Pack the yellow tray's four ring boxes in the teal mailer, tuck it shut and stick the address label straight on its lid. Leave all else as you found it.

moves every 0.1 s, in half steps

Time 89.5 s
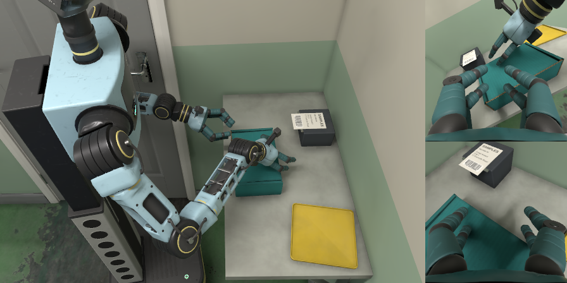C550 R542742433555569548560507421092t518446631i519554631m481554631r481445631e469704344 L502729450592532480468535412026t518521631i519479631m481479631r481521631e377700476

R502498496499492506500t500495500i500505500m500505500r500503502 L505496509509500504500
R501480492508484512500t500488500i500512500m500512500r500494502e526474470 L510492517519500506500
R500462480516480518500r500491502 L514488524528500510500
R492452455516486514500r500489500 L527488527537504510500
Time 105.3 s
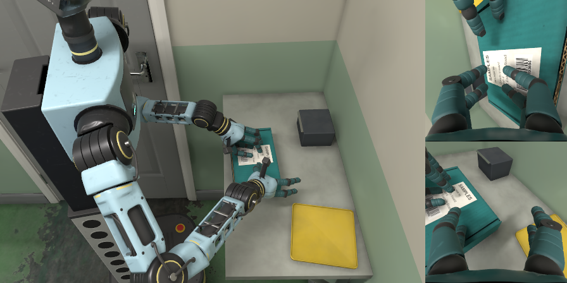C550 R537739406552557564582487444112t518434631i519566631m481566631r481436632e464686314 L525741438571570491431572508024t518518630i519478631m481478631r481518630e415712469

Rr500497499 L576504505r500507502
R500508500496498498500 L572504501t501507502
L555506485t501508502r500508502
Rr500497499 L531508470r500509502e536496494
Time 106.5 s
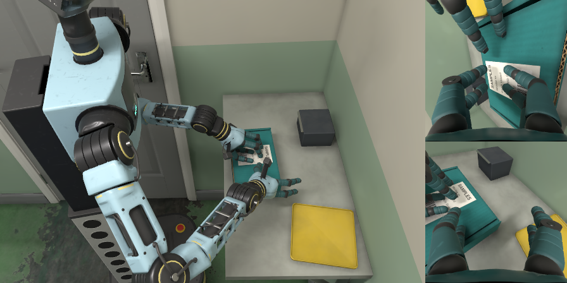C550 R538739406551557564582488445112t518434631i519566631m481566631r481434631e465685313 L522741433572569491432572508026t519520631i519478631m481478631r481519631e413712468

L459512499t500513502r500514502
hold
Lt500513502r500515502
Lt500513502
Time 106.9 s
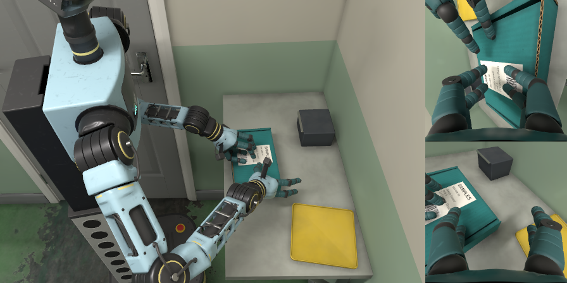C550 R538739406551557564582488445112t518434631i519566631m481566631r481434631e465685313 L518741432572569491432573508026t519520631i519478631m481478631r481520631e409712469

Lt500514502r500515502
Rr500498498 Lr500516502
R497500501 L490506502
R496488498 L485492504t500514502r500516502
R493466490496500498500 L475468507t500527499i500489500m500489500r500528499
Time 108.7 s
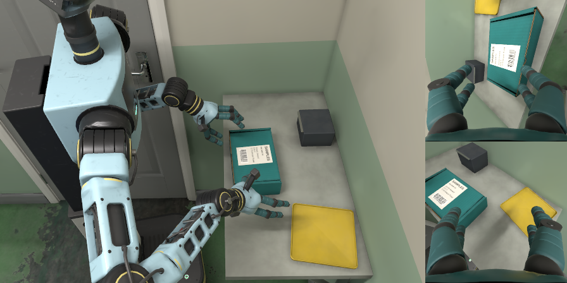C550 R525723382560564548566494425112t518434631i519566631m481566631r481434631e454658296 L503720441571570491430570489080t519548631i519452631m481452631r481549631e396709468

hold
hold
L495498502
hold
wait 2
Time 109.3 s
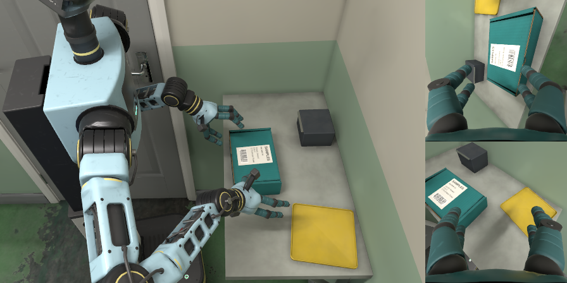C550 R525723382560564548566494425112t518434631i519566631m481566631r481434631e454658296 L503720441571570491430570489080t519548631i519452631m481452631r481549631e395709468

hold
hold
hold
hold
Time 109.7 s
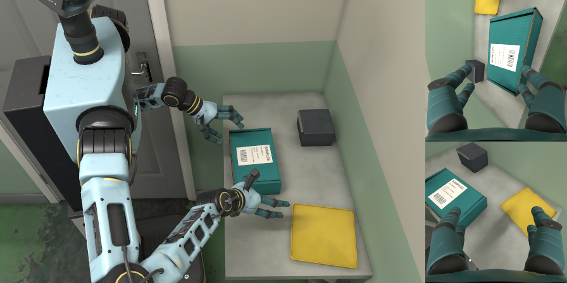C550 R525723382560564548566494425112t518434631i519566631m481566631r481434631e454658296 L503720441571570491430570489080t519548631i519452631m481452631r481549631e395709468

hold
hold
hold
hold
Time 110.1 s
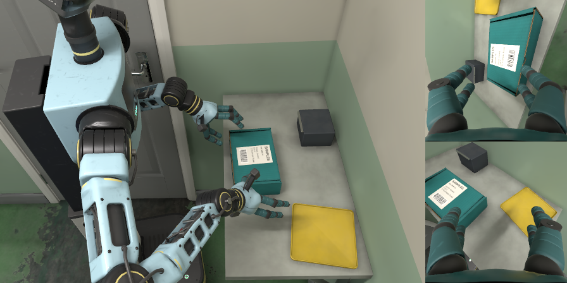C550 R525723382560564548566494425112t518434631i519566631m481566631r481434631e454658296 L503720441571570491430570489080t519548631i519452631m481452631r481549631e395709468

done
